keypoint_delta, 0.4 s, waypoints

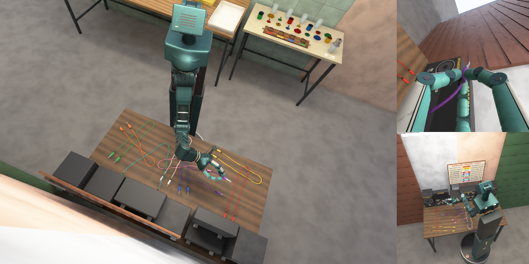R 235 1035 302, 79 12 -60, -37 -69 -63, 8, tips 0 -12 151, 10 6 150, -12 7 152. Base. Camera 1374, 10 88 47, 99 -11 0

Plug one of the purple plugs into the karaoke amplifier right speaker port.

R474431503509445505499436507t500519489i475486480m528487480 B500500500
